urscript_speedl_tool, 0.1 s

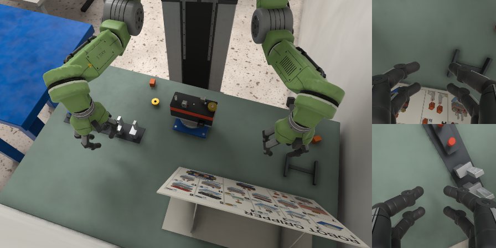R -258 695 342, -1 100 0, 75 0 67, 29, tips 19 -23 146, 18 22 146, -18 22 147, -18 -23 147. L 270 695 302, 0 100 0, 100 0 -7, 42, tips 18 29 146, 18 -29 147, -18 -29 146, -18 29 146. Base. Camera 1603, 0 88 48, 100 1 0

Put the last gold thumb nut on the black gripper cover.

speedl(in_tool([0.009, 0.005, -0.004, 0.00, 0.00, 0.00]), a=5) # right
rq_move(196) # right
set_thumb([0.000, 0.000, 0.000]) # right
set_index([0.000, 0.000, 0.000]) # right
set_middle([0.000, 0.000, 0.000]) # right
set_ring([0.000, 0.000, 0.000]) # right
speedl(in_tool([0.010, -0.003, -0.006, 0.00, 0.00, 0.00]), a=5) # left
rq_move(170) # left
set_thumb([0.000, 0.000, 0.000]) # left
set_index([0.000, 0.000, 0.000]) # left
set_middle([0.000, 0.000, 0.000]) # left
set_ring([0.000, 0.000, 0.000]) # left
set_base([-0.147, 0.005, -0.43])
